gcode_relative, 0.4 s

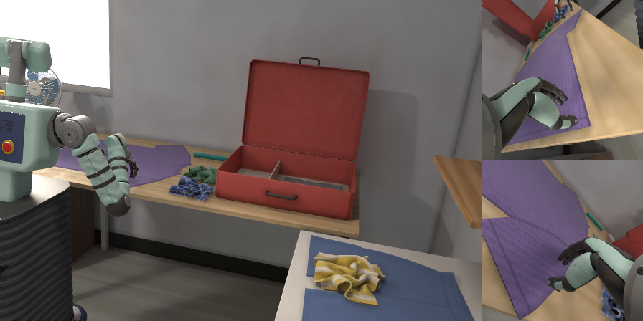R 400 -263 38, 0 0 -100, 98 -18 0, 36, tips 13 15 104, 18 64 105, 4 64 105. L 480 252 39, 0 0 -100, -37 93 0, 33, tips 13 -17 104, 18 -62 105, 4 -62 106. Base. Camera -1260 -1137 748, 93 21 -31, 24 -97 8

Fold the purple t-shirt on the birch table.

T1 G91 G1 X-1.0 Y1.8 Z-16.3 A0.0 B0.0 C0.0 S36.2
T2 G91 G1 X-0.4 Y0.3 Z-17.2 A0.0 B0.0 C0.0 S33.2
